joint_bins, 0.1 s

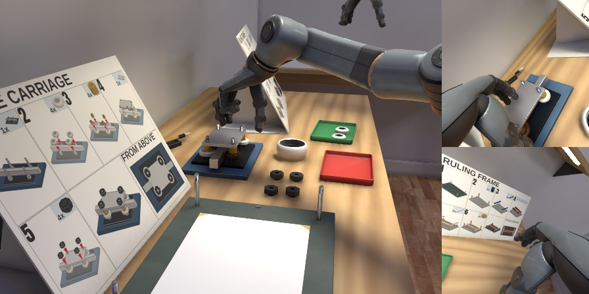R joints 38 53 -33 133 40 -98 62, 529 -144 293, 0 0 -100, 100 0 0, 96, tips 17 -13 122, 29 106 123, 6 107 125, -18 107 121. L joints -3 54 -8 114 35 -62 32, 533 388 105, -1 0 -100, -100 -8 1, 72, tips 17 -2 123, 28 -91 125, 6 -92 124, -13 -40 66. Torso joints 703. Camera -95 1139 395, 64 -69 -34, -74 -68 0

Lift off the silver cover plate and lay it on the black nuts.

128 128 128 128 128 128 128 255 128 128 128 128 128 128 128 128 128 128 128 128 140 120 121 119 112 116 147 191 128 128 128 128 128 128 128 128 128 128 128 128 128
